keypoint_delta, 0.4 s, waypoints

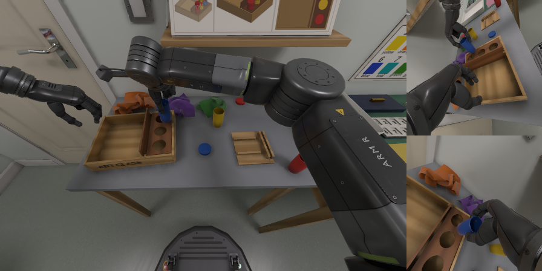R -144 332 394, 0 100 -1, -12 1 99, 36, tips 15 19 125, 23 69 125, 6 70 125, -10 43 56, -22 42 51. L -371 328 316, 0 100 0, -91 0 -42, 35, tips 15 -22 124, 24 -71 125, 6 -72 125, -10 -40 66, -22 -39 59. Base. Head 0 42. Camera 469, 0 79 62, 100 0 0

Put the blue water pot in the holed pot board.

R472502518498500517501499488t501515497i499494499m501492498r500499500l500500500 L500500500496500498504500502t500501500r500500500l500500500 B500500500
